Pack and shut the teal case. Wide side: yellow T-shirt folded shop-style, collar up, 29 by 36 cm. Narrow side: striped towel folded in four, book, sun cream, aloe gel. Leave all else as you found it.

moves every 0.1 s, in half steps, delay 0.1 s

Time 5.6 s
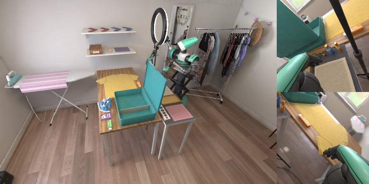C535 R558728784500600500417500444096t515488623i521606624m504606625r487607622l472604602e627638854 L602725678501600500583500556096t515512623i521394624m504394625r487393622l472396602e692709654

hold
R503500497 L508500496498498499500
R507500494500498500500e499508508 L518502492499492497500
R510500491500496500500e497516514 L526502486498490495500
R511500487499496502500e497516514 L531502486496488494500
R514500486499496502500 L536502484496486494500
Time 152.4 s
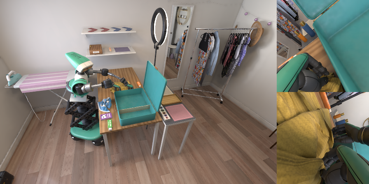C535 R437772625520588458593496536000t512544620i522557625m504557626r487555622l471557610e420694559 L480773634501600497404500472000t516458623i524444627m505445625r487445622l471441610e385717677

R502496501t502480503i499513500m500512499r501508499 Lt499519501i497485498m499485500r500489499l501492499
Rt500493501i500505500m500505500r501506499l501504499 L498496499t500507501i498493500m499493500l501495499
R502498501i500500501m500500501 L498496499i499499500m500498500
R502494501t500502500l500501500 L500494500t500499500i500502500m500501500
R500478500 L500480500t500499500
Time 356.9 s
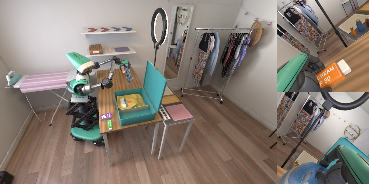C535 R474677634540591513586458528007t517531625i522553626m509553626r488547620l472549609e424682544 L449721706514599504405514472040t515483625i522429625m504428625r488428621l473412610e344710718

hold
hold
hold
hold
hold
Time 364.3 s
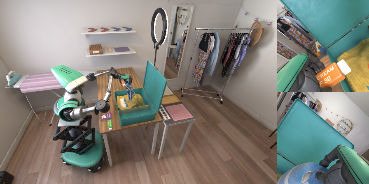C535 R484677541541590513586457528007t517531625i522553626m509553627r488547620l472549609e432682451 L459721613514599504405514473040t515483625i522429625m504429625r488428621l473412610e353710625

hold
hold
hold
hold
hold
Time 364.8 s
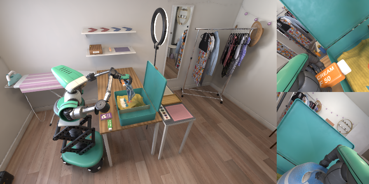C535 R484677541541590513586457528007t517531625i522553626m509553627r488547620l472549609e432682451 L459721613514599504405514473040t515483625i522429625m504429625r488428621l473412610e353710625

hold
hold
hold
hold
hold
hold
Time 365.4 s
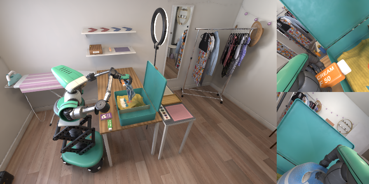C535 R484677541541590513586457528007t517531625i522553626m509553627r488547620l472549609e432682451 L459721613514599504405514473040t515483625i522429625m504429625r488428621l473412610e353710625

hold
hold
R507498488500498500500
R514498475
R522500463500496500500
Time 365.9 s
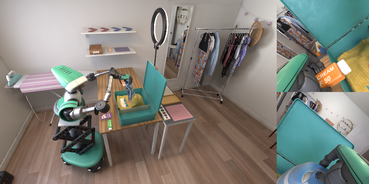C535 R485677539541590513586457528007t517531625i522553626m509553627r488547620l472549609e433683450 L458721613514599504405514473040t515483625i522429625m504429625r488428621l473412610e353710625

R529502457501494498500
R531500458501494498500
R532500461501494498500
R533502463
R532502465501496498500
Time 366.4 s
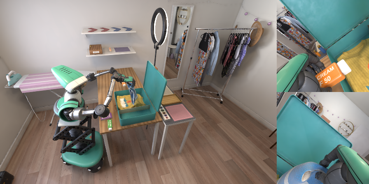C535 R493678529541590515584456532007t518532625i522553626m508553627r488547620l472549609e433687441 L459721613514599504405514473040t515483625i522429625m504429625r488428621l473412610e353710625

R533502469501494498500
R531504473501494498500e498506478
R532504476503496499500
R531504480503496499500
R533510485501494496500
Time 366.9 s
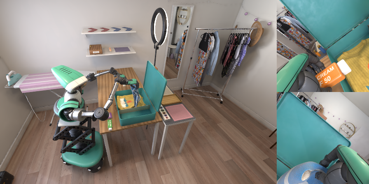C535 R502679521541589518582455536007t518532625i522553627m508553627r488547620l472549609e433689436 L459721613514599504405514473040t515483625i522429625m504429625r488428621l473412610e353710625

R535516485501494496500
R537522486501494496500
R538526489501496496500
R537532492501496496500
R536534494501496496500
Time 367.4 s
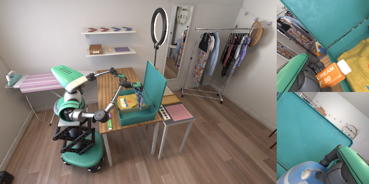C535 R513685518543588521579452539007t518532624i522554627m509553627r488547620l472549609e433693434 L459721613514599504405514473040t515483625i522429625m504429625r488428621l473412610e353710625

R535534498503496497500
R533532502504496495500
R528534504
R526536505502498494500
R526536505e499514502
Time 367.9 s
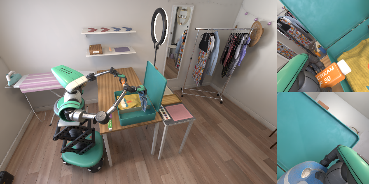C535 R522695519545586524576449541007t519532624i522554627m509553627r488547620l472549609e434699434 L459721613514599504405514473040t515483625i522429625m504429625r488428621l473412610e353710625

R526538505504500495500e502512505
R526536505504500495500
R525538507502498494500
R527536508503500493500
R531534507505500493500
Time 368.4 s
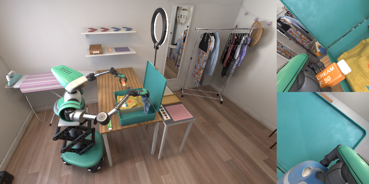C535 R529705520548583527573445541007t519532624i522554627m509554627r488547620l472549609e434703436 L459721613514599504405514473040t515483625i522429625m504429625r488428621l473412610e353710625

R534532511505500493500
R536530511505502491500
R528530510503504493500
R515532506502504494500
R497532501501504496500
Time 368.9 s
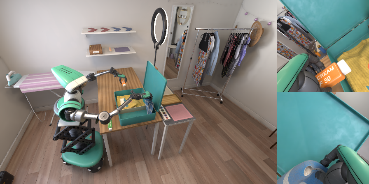C535 R538714523553580528570439538007t519533624i522554627m509554627r488547620l472549609e435708443 L459721613514599504405514473040t515483625i522429625m504429625r488428621l473412610e353710625

R481534495500504500500
R470534493499504502500
R466536494499504502500 Lt501485497r499501500
R467534492499504502500
R467532492499504504500i496472487e493516474
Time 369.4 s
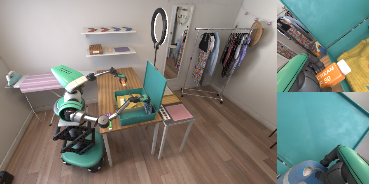C535 R532724522554580526572440535007t519533624i522554627m509554627r488547620l472549609e433715438 L459721613514599504405514473040t515483625i522429625m504429625r488428622l473412610e353710625

R467532492499504504500e492512476
R467532492499504504500
R466530494498504506500m496484492
R467528492498504506500
R470522493498502506500
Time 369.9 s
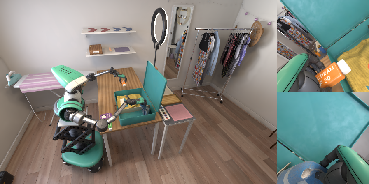C535 R523733520552582523575443533007t519532625i522553626m510554627r488547620l472549609e431720432 L459721613514599504405514473040t515483624i522429625m504429625r487428622l473412610e353710625

R477516493497502503500
R486508497t502543478
R496502499499500502500
hold
R500498500
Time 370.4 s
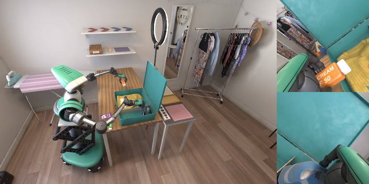C535 R519736519550584521577445533007t518532625i522553626m509554627r488547620l472549609e429722429 L459721613514599504405514473040t515483624i522429625m504429625r487428622l473412610e353710625

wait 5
R493504497499500502500
R484512496
R477518493499502504500
R473522492498502506500
R470524493497502507500 Lt500485498r501502500
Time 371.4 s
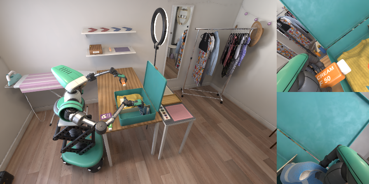C535 R516739518549585520578447533007t518532625i522553626m509553627r488547620l472549609e429723428 L459721613514599504405514473040t515483624i522429625m504429625r487428622l473412610e353710625

R469524493495502507500
R469524493495502507500
R470524493497502507500
R470524493497502507500e496500488
R470524493497502507500
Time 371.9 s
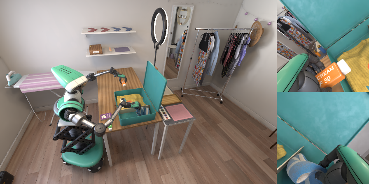C535 R508746516543588517582453532007t518531625i522553626m509553627r488546620l472549609e426725424 L459721613514599504405514473040t515483625i522429625m504429625r488428622l473412610e353710625

R470524493497502509500
R470524493497502509500
R470526493497502509500
R470526493497502509500i496474487
R470524493497502509500
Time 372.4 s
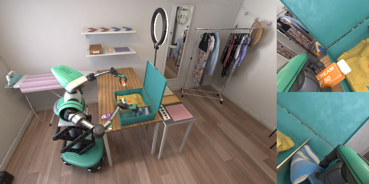C535 R499753514537592514586461532007t518531625i522552626m509553627r488546620l472549609e425726421 L459721613514599504405514473040t515483625i522429625m504429625r488428622l473412610e353710625

R472524494496502511500
R472524496496502511500
R472526494496502511500
R472526494495502513500
R474526495495502513500
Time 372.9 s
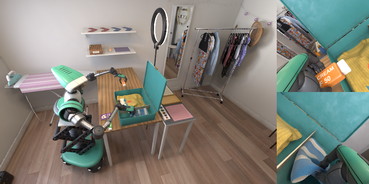C535 R491761512528595510590470531007t518530625i522552626m509552627r488546620l472549609e424728420 L459721613514599504405514473040t515483625i522429625m504429625r488428622l473412610e353710625

R478522496496502511500
R484516498497502509500
R490506498498502506500
hold
R500498500
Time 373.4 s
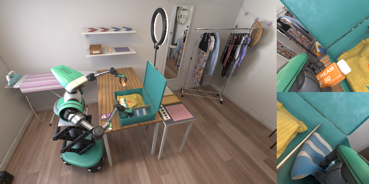C535 R486766511520598506593479530007t517530625i522551626m509552626r488546620l472549609e423729420 L459721613514599504405514473040t515483625i522429625m504429625r488428622l473412610e353710625

hold
hold
hold
R496504499501500498500e500496496
R493510497501502496500
R493516495502502494500
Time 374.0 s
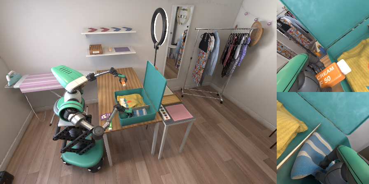C535 R486767511521598506593478530007t517530625i522551626m509552626r488546620l472549609e423729420 L459721613514599504405514473040t515483625i522429625m504429625r488428622l473412610e353710625

R491520495502502494500
R491516495502502494500
R493512497502502494500
hold
R498502499
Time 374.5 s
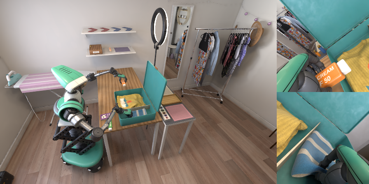C535 R484771510526596508592473528007t517530625i522552626m509552626r488546620l472549609e421731418 L459721613514599504405514473040t515483625i522429625m504429625r488428622l473412610e353710625

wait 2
R499500497t503541481i497479490m496488494r500502500l499502500
R496500499t500521492i499496497m496501497r499509501l498509501
R494500498t498497499i499517500m497517499r499526503l499520501
R494498498t498487499i499523499m499520499r499528502l501524500
R496498499t499483500i499521498m499517499r501521500
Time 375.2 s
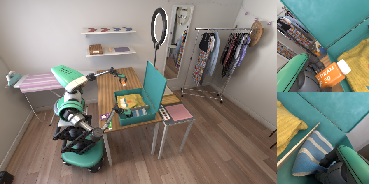C535 R483771510526596508592473528012t516532624i521558626m505559626r487557621l470559610e421732417 L459721613514599504405514473040t515483625i522429625m504429625r488428622l473412610e353710625

R496498499m499511500r501508499l502510499
R494498498t500496500i500503500m500504500 Lt499485498i499508499r500503499
R494498498t500501500
R496498499
R496498499
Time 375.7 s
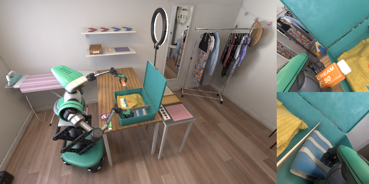C535 R482771510526596508592473528046t515516624i521577625m504577625r488577621l473578610e420732417 L459721613514599504405514473040t515483625i521429626m504429625r488429622l473412610e353710625

R494498498
R494498498
hold
hold
hold
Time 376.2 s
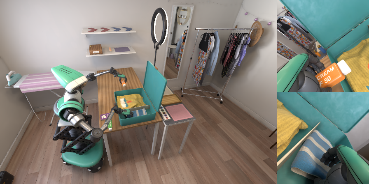C535 R481770509526596508592473528044t515518624i521576625m504577625r488577621l473578610e420731416 L459721613514599504405514473040t515483625i521429626m504429625r488429621l473412610e353710625

R496494499499500504500
R494486498497500509500
R494478498495498513500
R495470496496498518500
R498460495496500518500
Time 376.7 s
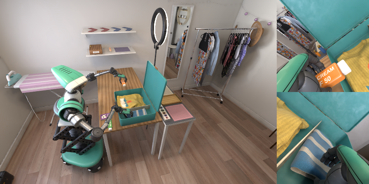C535 R480767509518598506594481529044t515518624i521576625m504577625r488577621l473578610e421730417 L459721613514599504405514473040t515483625i521429626m504429625r488429621l473412610e353710625

R503452493495500513500
R503448491496498511500e514470503
R504444489495498513500
R506446485495498513500
R506448485497496514500
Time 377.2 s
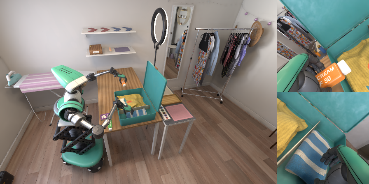C535 R480754506505600501595495530044t515518624i521576625m504577625r488577621l473578609e425723418 L459721613514599504405514473040t515483625i521429626m504429625r488429621l473412610e353710625

R507452481495496513500
R510454478494494515500
R511456476494492515500
R512456473494490515500
R512458468494490515500
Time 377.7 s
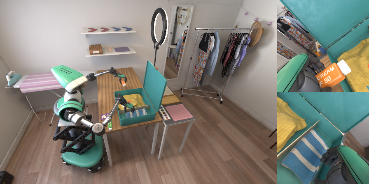C535 R483741500492600497593509536044t515518624i521576625m504577625r488577621l473578609e427717419 L459721613514599504405514473040t515483625i521429626m504429625r488429621l473412610e353710625

R512460468495490513500
R510468472496490511500
R508476478497492509500
R505486487
hold
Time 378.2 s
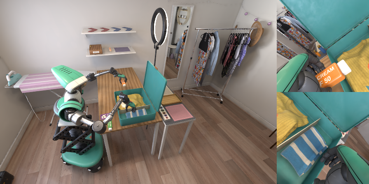C535 R485733493481598492588520543044t515518624i521576625m504577625r488577621l473578609e428712420 L459721613514599504405514473040t515483625i521429626m504429625r488429621l473412610e353710625

hold
R486500503498492499500t500497500i500503500m500503500r500503500l500504500
R469502508499484497500t500491500i500508500m500508500r500509500l500509500
R453502510501478498500t500486500i500513500m500513500r500514500l500513499e489500477
R445502511503474499500t500483500i500516500m500516500r500516500l500513497
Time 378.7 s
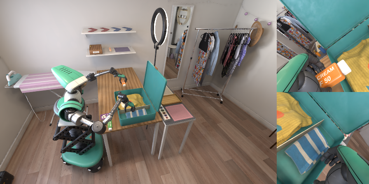C535 R481733494483598490585520550055t515512624i521582625m504582625r488583622l473586610e428712419 L459721613514599504405514473040t515483625i521429626m504429625r488429621l473412610e353710625

R442502513503472497500t500483500i500517500m500517500r500514500l500513495
R441504514503472497500t500484499i500515499m500516500r500512500l500511495
R441506514503472499500r500508500l499508496
R444506513501470498500i500504499r500507500
R446506514503470499500l500502499
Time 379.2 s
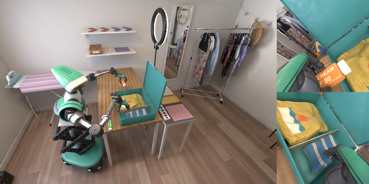C535 R465734498488599488569517571096t515489623i521605624m504605626r488603622l472603603e425714413 L459721613514599504405514473040t515483625i521429626m504429625r488429621l473412610e353710625

R446508514503472499500
R446508514503472499500
R446508514503470499500
R448508515503470499500
R448510515503472499500
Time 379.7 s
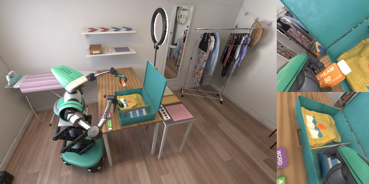C535 R451736501494599488546514587096t515488623i521606624m504606626r488607622l472604602e422716410 L459721613514599504405514473040t515483625i521429626m504429625r488429621l473412610e353710625

R448510513504472500500
R448512513504472501500
R450512513504472500500
R450514513504470500500
R452516514504470500500e496506499
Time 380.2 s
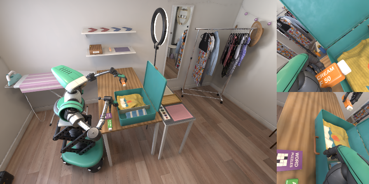C535 R437740505498600490521510597096t515488623i521606624m504606626r488607622l472604602e421719409 L459721613514599504405514473040t515483625i521429626m504429625r488429621l473412610e353710625

R454518515504472501500
R455520513504472501500 Lt501485497i500508498r500501500
R457522512504472500500
R461526513504472500500
R463532514506472500500
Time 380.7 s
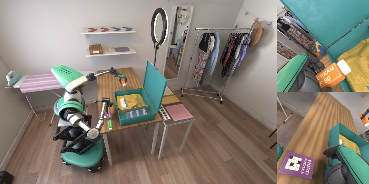C535 R425745509501600494494506600096t515488623i521606624m504606626r488607622l472604602e420722409 L459721613514599504405514473040t515483624i521429626m504429625r488428622l473412610e353710625

R464542512506472502500
R468550512506472502500
R475546510506476502500
R483538506506482502500
R490520503
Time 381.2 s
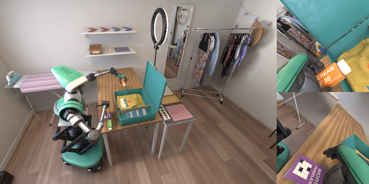C535 R416757513500600499470501595096t515488623i521606624m504606626r488607622l472604602e418728410 L459721613514599504405514473040t515483624i521429626m504429625r488428622l473412610e353710625

hold
hold
R500500500
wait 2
R496508500t500502501i500497501m500497500r500497500l500498501
R494518500
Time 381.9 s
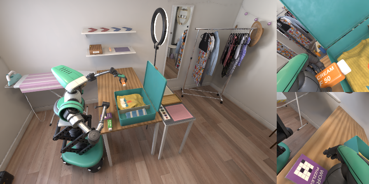C535 R416759513500600500468500595096t515488623i521606624m504606626r488607622l472604602e417730410 L459721613514599504405514473040t515483624i521429626m504429625r488428622l473412610e353710625

R492528499
R489534500
R491536501
R496538500
R496538499
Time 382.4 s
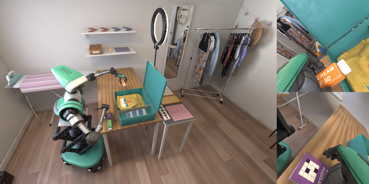C535 R413768513500600500468500595096t515490624i521603625m504603626r488604622l472602603e415732409 L459721613514599504405514473040t515483624i521429626m504429625r488428622l473412610e353710625

R498536499
R498530499
R500522500
R500512500
R498504499
